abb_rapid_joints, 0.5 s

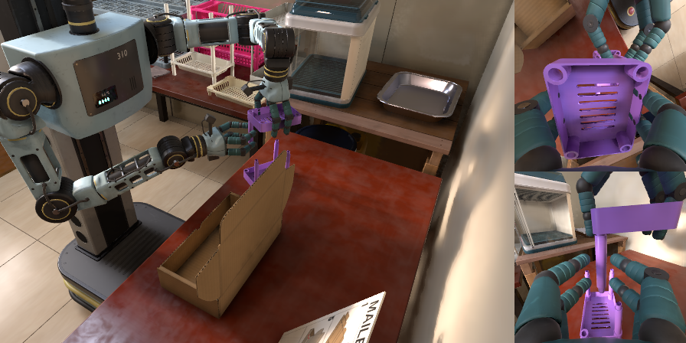R joints 3 4 -49 112 17 -21 80, 418 173 791, 57 82 -1, 82 -57 -2, 25, tips 19 -20 131, 19 21 131, -19 20 131, -19 -20 131. L joints 94 44 -82 96 94 -105 19, 478 196 843, -6 6 -100, -82 57 8, 80, tips 18 47 131, 19 -50 130, -19 -51 131, -19 47 131. Torso joints 501. Base. Camera 868 -600 1352, -38 70 -61, 87 49 2
T_ROB_R: MoveAbsJ [2.7,4.4,-49.2,111.7,16.6,-20.9,80.3], vmax, fine, tool0;
T_ROB_R: g_MoveTo 24.7;
T_ROB_R: Set_thumb [18.5,-20.4,131.4];
T_ROB_R: Set_index [18.6,20.5,131.0];
T_ROB_R: Set_middle [-18.6,20.4,130.9];
T_ROB_R: Set_ring [-18.6,-20.4,131.2];
T_ROB_L: MoveAbsJ [93.5,43.7,-81.6,96.4,94.4,-105.1,18.7], vmax, fine, tool0;
T_ROB_L: g_MoveTo 80.5;
T_ROB_L: Set_thumb [18.2,46.7,130.7];
T_ROB_L: Set_index [18.6,-49.9,130.4];
T_ROB_L: Set_middle [-18.6,-50.5,131.1];
T_ROB_L: Set_ring [-18.6,46.7,131.3];
Set_torso [501.1];
Set_base [0.0,0.0,0.0];

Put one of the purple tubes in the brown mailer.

T_ROB_R: MoveAbsJ [3.7,4.9,-50.2,109.0,17.8,-15.2,79.7], vmax, fine, tool0;
T_ROB_R: g_MoveTo 7.8;
T_ROB_R: Set_thumb [18.5,-10.1,131.4];
T_ROB_R: Set_index [18.6,12.4,131.0];
T_ROB_R: Set_middle [-18.6,14.0,130.8];
T_ROB_R: Set_ring [-18.6,-12.3,131.2];
T_ROB_L: g_MoveTo 65.6;
T_ROB_L: Set_thumb [18.2,11.6,125.6];
T_ROB_L: Set_index [18.6,6.6,115.9];
T_ROB_L: Set_middle [-18.6,5.6,117.8];
T_ROB_L: Set_ring [-18.6,-7.2,115.9];
